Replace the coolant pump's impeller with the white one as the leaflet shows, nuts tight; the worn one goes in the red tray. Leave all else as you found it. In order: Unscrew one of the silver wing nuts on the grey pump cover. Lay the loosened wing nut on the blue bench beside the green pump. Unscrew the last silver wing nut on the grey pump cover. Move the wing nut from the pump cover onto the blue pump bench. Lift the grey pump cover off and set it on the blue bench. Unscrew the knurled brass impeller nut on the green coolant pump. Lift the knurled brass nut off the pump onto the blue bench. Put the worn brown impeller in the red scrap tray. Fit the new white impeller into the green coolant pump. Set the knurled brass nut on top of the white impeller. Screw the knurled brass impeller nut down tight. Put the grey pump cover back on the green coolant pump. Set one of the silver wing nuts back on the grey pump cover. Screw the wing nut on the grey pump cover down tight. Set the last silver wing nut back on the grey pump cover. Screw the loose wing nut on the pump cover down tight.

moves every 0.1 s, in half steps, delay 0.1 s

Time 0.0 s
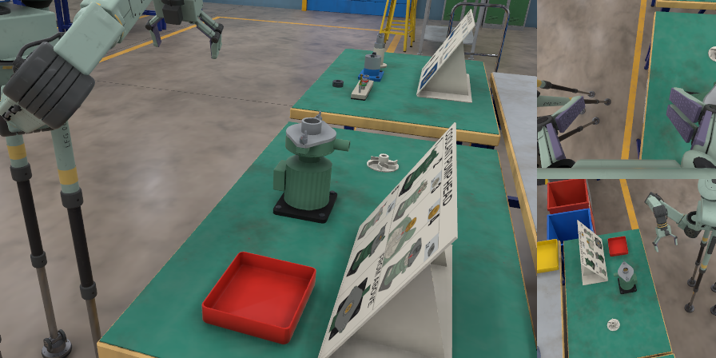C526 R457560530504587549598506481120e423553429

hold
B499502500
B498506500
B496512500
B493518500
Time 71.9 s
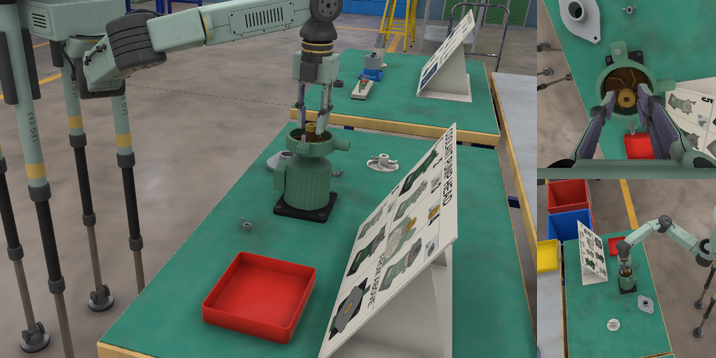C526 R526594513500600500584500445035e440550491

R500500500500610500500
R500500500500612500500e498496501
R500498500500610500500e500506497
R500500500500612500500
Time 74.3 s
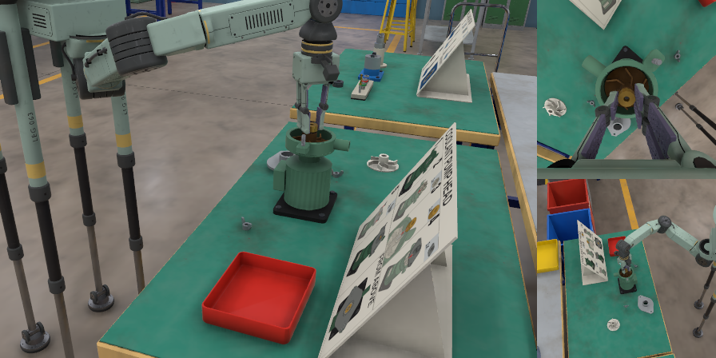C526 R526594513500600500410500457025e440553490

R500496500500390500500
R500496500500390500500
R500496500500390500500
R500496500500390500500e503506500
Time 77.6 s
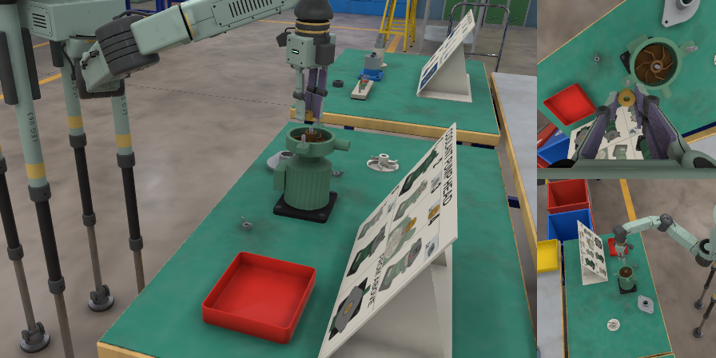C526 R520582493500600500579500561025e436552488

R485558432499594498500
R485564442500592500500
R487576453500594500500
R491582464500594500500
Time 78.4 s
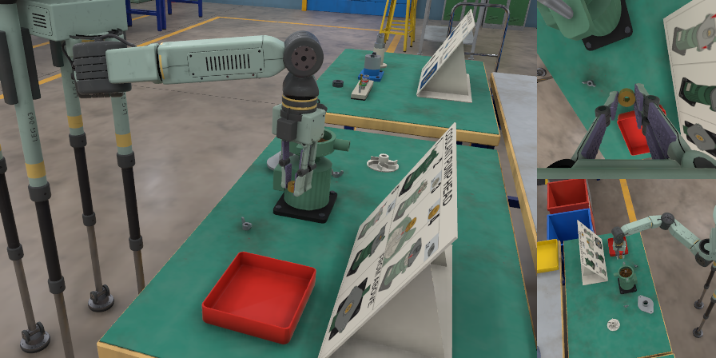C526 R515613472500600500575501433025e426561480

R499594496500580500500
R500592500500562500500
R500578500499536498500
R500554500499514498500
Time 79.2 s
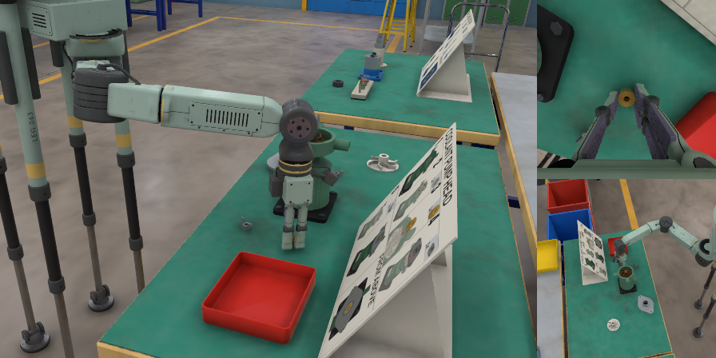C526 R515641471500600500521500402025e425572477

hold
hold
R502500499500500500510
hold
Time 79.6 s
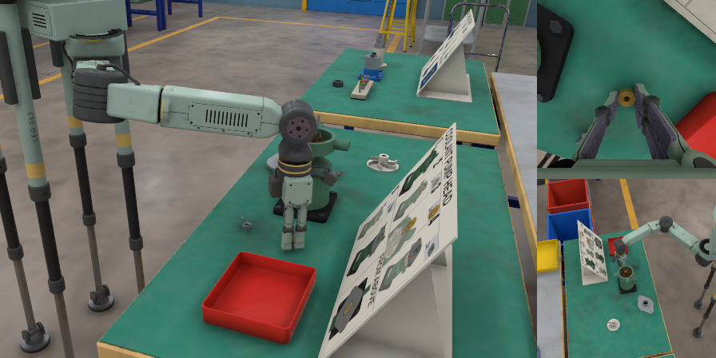C526 R515641471500600500521500402025e425572477

hold
hold
hold
hold
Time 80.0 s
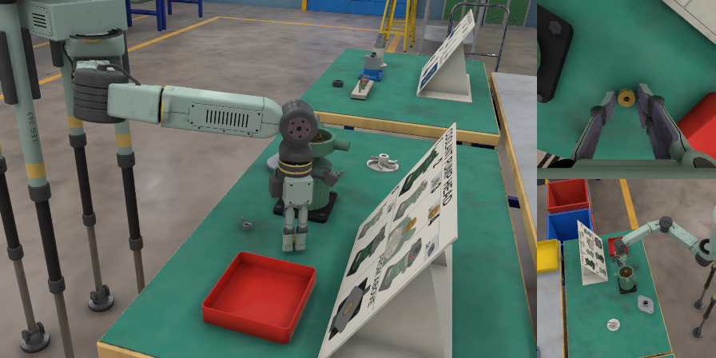C526 R515641471500600500521500402035e425572477

R500478500500500500507
R500452500499502496500
R501420502490506482500
R503402503482512468500
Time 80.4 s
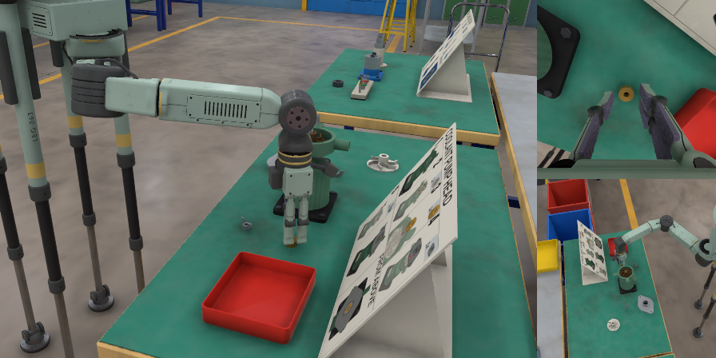C526 R515634471503600499520498402042e424569478

R504400502478514458500
R505410503476516452500
R506414508478516451500e415466501
R506410513482516450500e425498495
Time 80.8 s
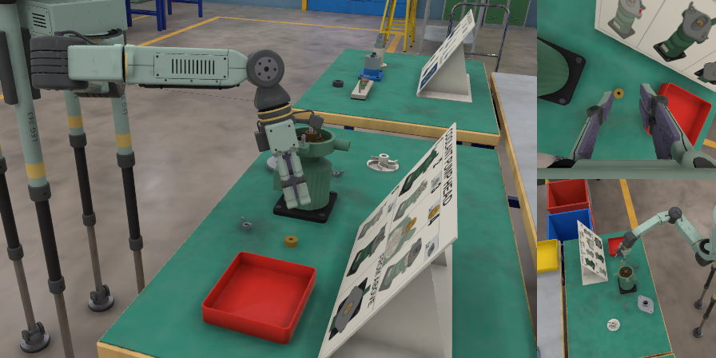C526 R516614472532593480505477403042e408558477

R507396520490518454500e443500498
R509386529499518462500e465484505
R511386545511518475500e500490503
R513396562518518485500e525494502
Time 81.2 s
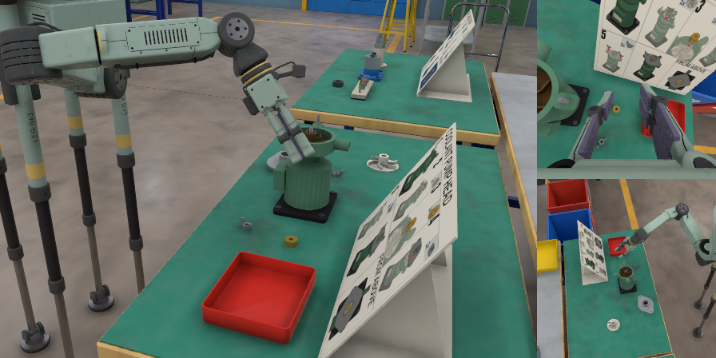C526 R517591477555578469485473405042e396555478

R517420582522518489500e540484508
R520444603524516491500e556498505
R522484611522516492500e561510501
R522524611521516491500
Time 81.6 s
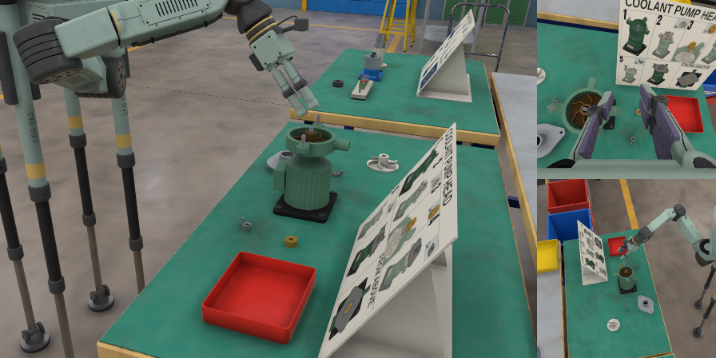C526 R521576496558577474471490405042e404553479

R517550590515512493500
R511560566509506498500
R506556532504502499500
R502550512
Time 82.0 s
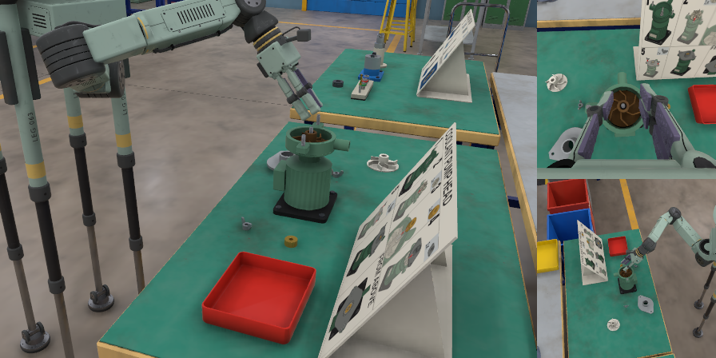C526 R525586513559578477463500407042e413555479

R500546500
R499540498
R500530500
R500516500500500500473
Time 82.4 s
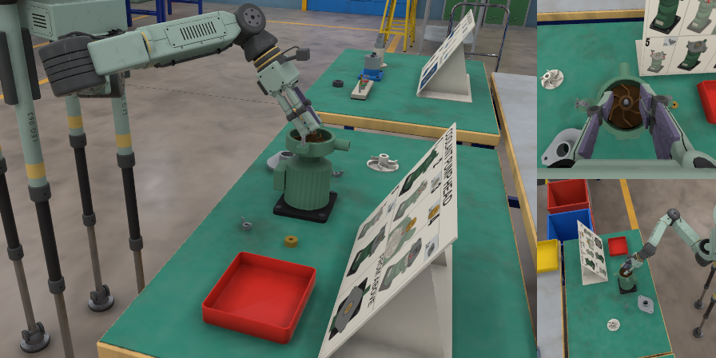C526 R525595513559577477463500407042e414559478

R500508500
hold
hold
hold
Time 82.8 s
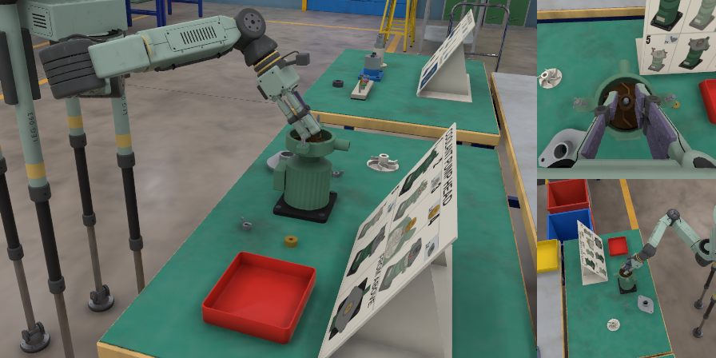C526 R525597513559577477463500407025e414560477

hold
hold
hold
hold
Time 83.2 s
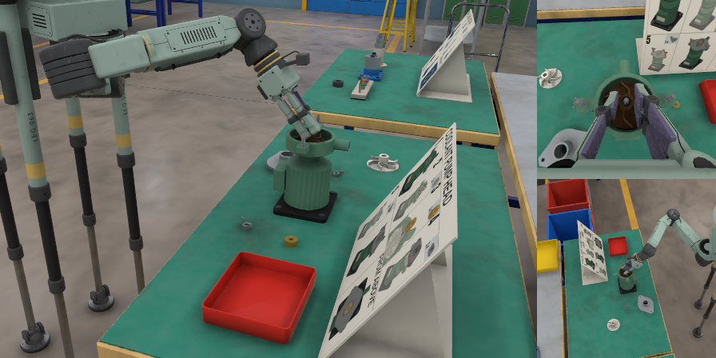C526 R525597513559577477463500407025e414560477

hold
R500480500
R500458500
R500442500
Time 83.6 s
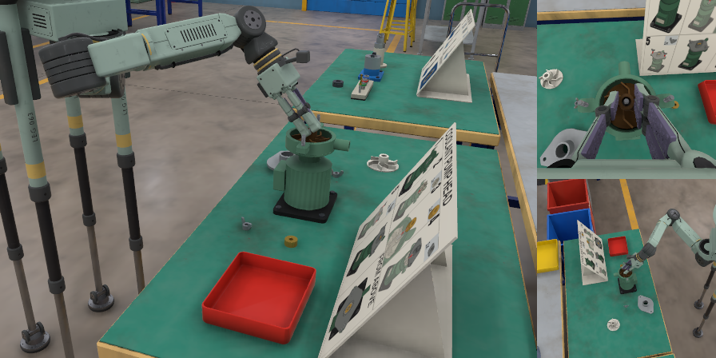C526 R525594513559577477463500407024e414559478

R498440494
R491442464500502500500
R481452427500506500500
R473468395500512500500
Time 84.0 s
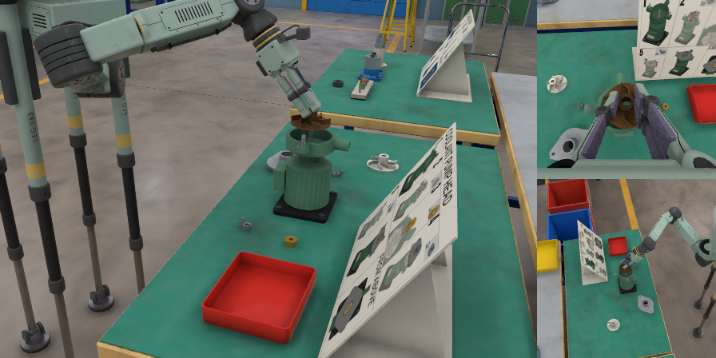C526 R523582508559577476462500407024e412555479

R467486379500518500500
R466498375500520500500
R466506375500522500500
R466514378500522500500
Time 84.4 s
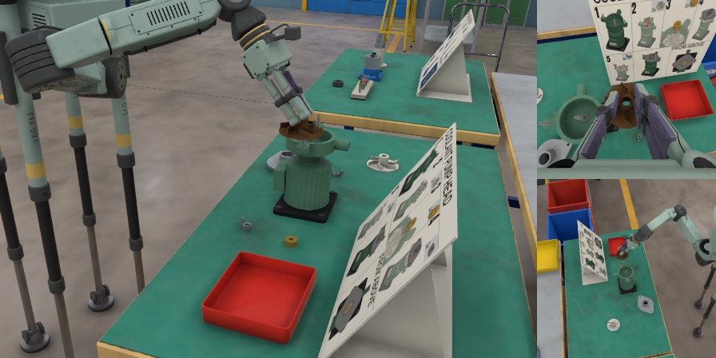C526 R516579483555578470451501413024e400557477

R465520373498522501500
R466530378498522501500
R467538379499522498500
R468552383499522498500
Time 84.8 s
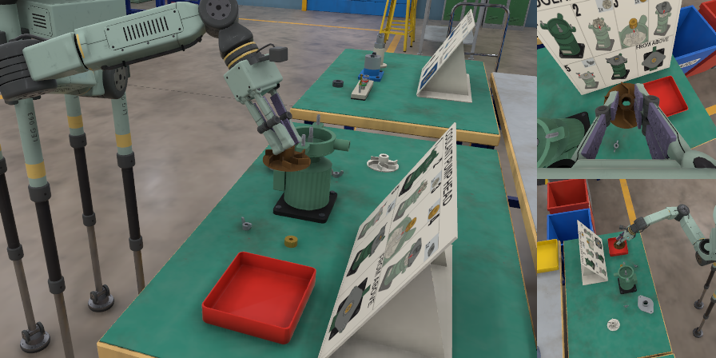C526 R509584457549578461438500422024e392561476

R470562389498522501500e485540492
R472576401498524501500
R476592411500524500500
R482602434499520498500
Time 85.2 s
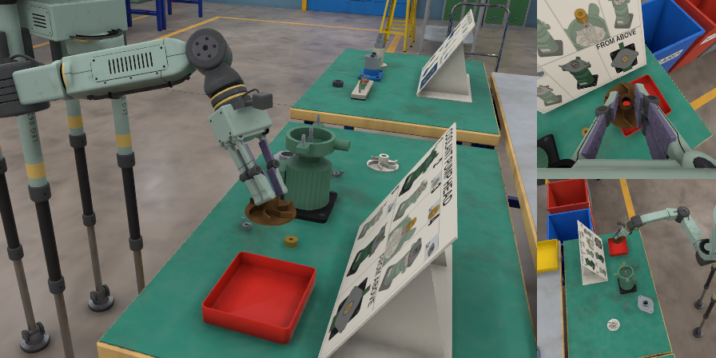C526 R502599434542578454426500433024e389569474

R489604455499514498500
R494588477497508500500
R498566491500504500500
R500540500500502500500
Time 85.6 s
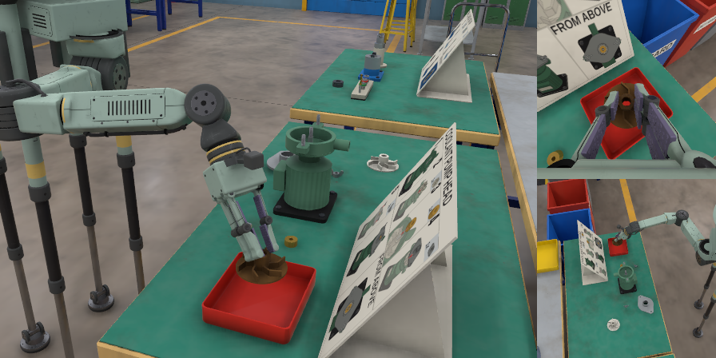C526 R500618426538577449420500440024e388579473

R500520500
R501508502
hold
hold
